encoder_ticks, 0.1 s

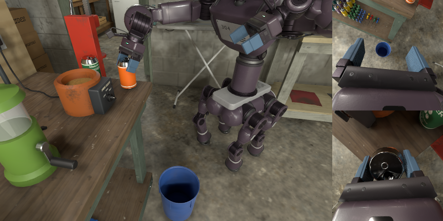R joints 110 47 -64 90 -121 81 59, 828 -32 954, 51 8 -86, 15 -99 0, 64. L joints -42 97 90 144 -101 43 38, 549 275 1079, 70 -39 -60, -50 -87 -2, 94. Torso joints 100. Camera 1086 657 1266, -44 -67 -60, -83 55 -1
3302,2577,1322,3070,676,2965,2716,64,1565,3152,3072,3684,903,2540,2479,94,100

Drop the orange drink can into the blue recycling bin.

3307,2578,1325,3070,681,2970,2714,59,1565,3152,3072,3684,903,2540,2479,94,100
